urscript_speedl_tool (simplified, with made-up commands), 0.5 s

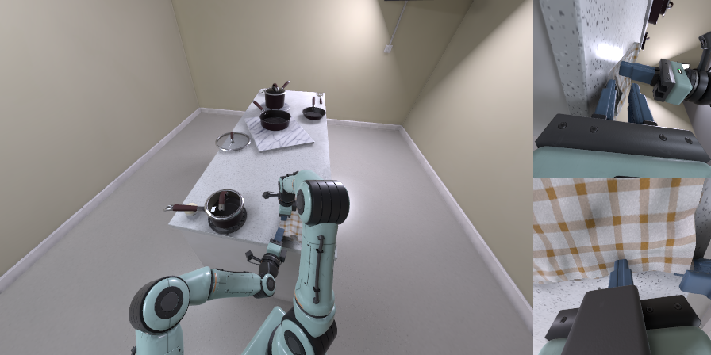R 80 705 464, -1 100 0, -11 0 -99, 0. L 58 691 375, 31 22 92, 8 -98 21, 24. Camera 1622, 0 69 72, 100 0 0

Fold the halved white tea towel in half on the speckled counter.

right: speedl(in_tool([0.000, 0.000, 0.000, 0.00, 0.00, 0.00]), a=5)
right: rq_move(255)
left: speedl(in_tool([0.000, -0.008, -0.046, 0.00, 0.00, 0.00]), a=5)
left: rq_move(191)
